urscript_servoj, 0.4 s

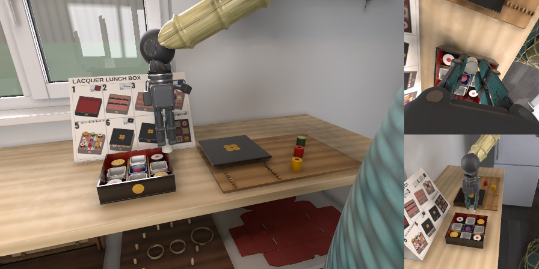R joints 130 -5 60 90 -44 -65 155, 624 272 126, -1 -1 -100, -99 -14 1, 27. Torso joints 525. Base. Camera 29 233 356, 93 -10 -36, -11 -99 -3
servoj([2.2699, -0.0869, 1.0529, 1.5775, -0.7741, -1.1350, 2.7099])
rq_move(194)
set_torso([0.525])
set_base([0.000, 0.000, 0.0000])

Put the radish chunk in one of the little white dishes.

servoj([2.2330, -0.2512, 1.0909, 1.3889, -0.7415, -1.1797, 2.7280])
rq_move(203)
